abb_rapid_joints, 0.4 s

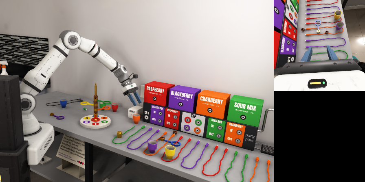R joints 58 34 93 -48 46 -83, 296 -597 1068, -32 -51 -80, -85 53 0, 50. Torso joints 558. Base. Camera -1110 -522 1518, 97 -5 -26, -4 -100 5
MoveAbsJ [57.6,33.7,93.4,-48.4,46.2,-83.3], vmax, fine, tool0;
g_MoveTo 50.4;
Set_torso [557.7];
Set_base [0.0,0.0,0.0];

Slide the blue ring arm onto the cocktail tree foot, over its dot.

MoveAbsJ [65.2,46.1,84.2,-56.1,40.3,-81.4], vmax, fine, tool0;
